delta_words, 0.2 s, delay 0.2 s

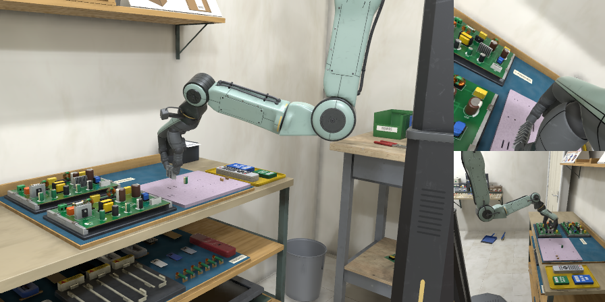R -156 306 1214, -1 100 3, -57 -3 82, 20, tips 19 29 149, 20 83 150, 8 54 76, -13 51 68. Base. Camera 418, 0 21 98, 100 -1 0

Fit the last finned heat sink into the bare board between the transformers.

R left 30 near 37 ccw 31 tipleft 1 close 15t500509497i501492498m500500500r500501499 B500500500
